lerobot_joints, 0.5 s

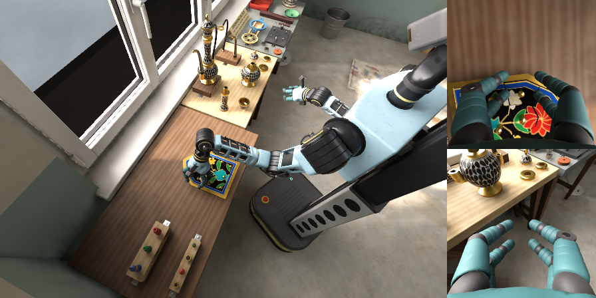R joints -19 6 -23 128 -31 -65 127, 451 -168 69, 77 -15 -62, -20 -98 -2, 23, tips 19 -20 131, 19 20 131, -19 20 131, -19 -20 131. L joints 15 -9 42 109 -38 -104 150, 333 491 33, -15 33 -93, 91 40 0, 40, tips 19 28 131, 19 -28 131, -19 -28 131, -19 28 131. Torso joints 613. Base. Camera 34 630 869, 37 -34 -87, -60 -80 6
{"right_j1.pos": -18.6, "right_j2.pos": 6.4, "right_j3.pos": -23.4, "right_j4.pos": 128.4, "right_j5.pos": -31.2, "right_j6.pos": -65.3, "right_j7.pos": 127.2, "right_grip.pos": 21, "right_thumb_x.pos": 18.6, "right_thumb_y.pos": -19.7, "right_thumb_z.pos": 131.1, "right_index_x.pos": 18.6, "right_index_y.pos": 19.9, "right_index_z.pos": 131.3, "right_middle_x.pos": -18.6, "right_middle_y.pos": 19.9, "right_middle_z.pos": 131.3, "right_ring_x.pos": -18.6, "right_ring_y.pos": -19.6, "right_ring_z.pos": 130.6, "left_j1.pos": 14.9, "left_j2.pos": -9.3, "left_j3.pos": 41.8, "left_j4.pos": 109.4, "left_j5.pos": -38.2, "left_j6.pos": -103.8, "left_j7.pos": 150.1, "left_grip.pos": 36, "left_thumb_x.pos": 18.6, "left_thumb_y.pos": 27.9, "left_thumb_z.pos": 130.8, "left_index_x.pos": 18.6, "left_index_y.pos": -28.0, "left_index_z.pos": 131.4, "left_middle_x.pos": -18.6, "left_middle_y.pos": -28.4, "left_middle_z.pos": 131.3, "left_ring_x.pos": -18.6, "left_ring_y.pos": 28.5, "left_ring_z.pos": 131.4, "t1.pos": 613.1, "forward.pos": 0.0, "left.pos": 0.0, "turn_left.pos": 0.0}

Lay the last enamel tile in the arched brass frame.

{"right_j1.pos": -18.6, "right_j2.pos": 6.4, "right_j3.pos": -23.4, "right_j4.pos": 128.4, "right_j5.pos": -31.2, "right_j6.pos": -65.3, "right_j7.pos": 127.2, "right_grip.pos": 21, "right_thumb_x.pos": 18.6, "right_thumb_y.pos": -20.2, "right_thumb_z.pos": 131.1, "right_index_x.pos": 18.6, "right_index_y.pos": 19.2, "right_index_z.pos": 131.3, "right_middle_x.pos": -18.6, "right_middle_y.pos": 20.1, "right_middle_z.pos": 131.2, "right_ring_x.pos": -18.6, "right_ring_y.pos": -19.7, "right_ring_z.pos": 130.5, "left_j1.pos": 20.2, "left_j2.pos": -7.5, "left_j3.pos": 41.6, "left_j4.pos": 110.7, "left_j5.pos": -43.2, "left_j6.pos": -107.3, "left_j7.pos": 144.4, "left_grip.pos": 36, "left_thumb_x.pos": 18.6, "left_thumb_y.pos": 28.0, "left_thumb_z.pos": 130.8, "left_index_x.pos": 18.6, "left_index_y.pos": -28.1, "left_index_z.pos": 131.3, "left_middle_x.pos": -18.6, "left_middle_y.pos": -28.8, "left_middle_z.pos": 131.5, "left_ring_x.pos": -18.6, "left_ring_y.pos": 28.3, "left_ring_z.pos": 131.6, "t1.pos": 613.1, "forward.pos": 0.0, "left.pos": 0.1, "turn_left.pos": 0.0}
